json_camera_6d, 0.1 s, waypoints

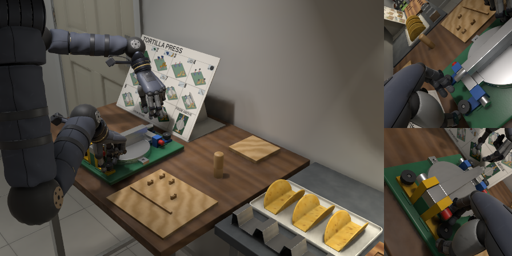R -244 103 1222, 0 89 45, 33 -43 84, 30, tips 15 24 125, 24 69 125, 7 70 126, -10 40 66, -22 39 60. L -143 -53 1420, 0 89 45, -58 -37 72, 32, tips 16 -23 125, 23 -70 126, 6 -70 125, -10 -40 66, -22 -39 60. Base. Camera 699, 0 -89 -46
{"right": {"position": [-0.244, 0.103, 1.222], "rotation": [-0.944, -0.154, 0.293, 0.331, -0.426, 0.842], "gripper": 0.030, "thumb": [0.015, 0.024, 0.125], "index": [0.024, 0.069, 0.125], "middle": [0.007, 0.070, 0.126], "ring": [-0.010, 0.040, 0.066], "little": [-0.022, 0.039, 0.060]}, "left": {"position": [-0.143, -0.053, 1.420], "rotation": [-0.813, 0.264, -0.519, -0.582, -0.368, 0.725], "gripper": 0.032, "thumb": [0.016, -0.023, 0.125], "index": [0.023, -0.070, 0.126], "middle": [0.006, -0.070, 0.125], "ring": [-0.010, -0.040, 0.066], "little": [-0.022, -0.039, 0.060]}, "base": [0.000, 0.000, 0.000]}

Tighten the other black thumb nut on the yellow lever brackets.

{"right": {"position": [-0.243, 0.105, 1.223], "rotation": [-0.943, -0.160, 0.291, 0.332, -0.430, 0.840], "gripper": 0.024, "thumb": [0.015, 0.031, 0.125], "index": [0.024, 0.065, 0.125], "middle": [0.007, 0.064, 0.126], "ring": [-0.010, 0.040, 0.066], "little": [-0.021, 0.039, 0.060]}, "left": {"position": [-0.143, -0.053, 1.421], "rotation": [-0.808, 0.266, -0.526, -0.589, -0.366, 0.720], "gripper": 0.032, "thumb": [0.016, -0.023, 0.124], "index": [0.024, -0.070, 0.125], "middle": [0.006, -0.070, 0.125], "ring": [-0.010, -0.040, 0.065], "little": [-0.021, -0.039, 0.059]}, "base": [0.000, 0.000, 0.000]}
